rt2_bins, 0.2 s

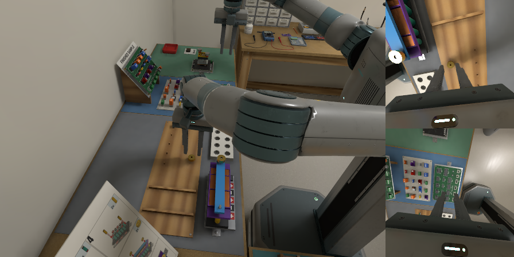R 557 -318 234, 1 1 -100, -100 -7 -1, 28. L 622 126 51, 0 0 -100, 100 1 0, 37. Base. Camera 539 695 669, 11 -74 -67, -98 -17 3

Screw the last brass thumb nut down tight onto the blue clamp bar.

0 128 128 128 128 128 128 200 128 128 124 127 129 132 181 128 128 128
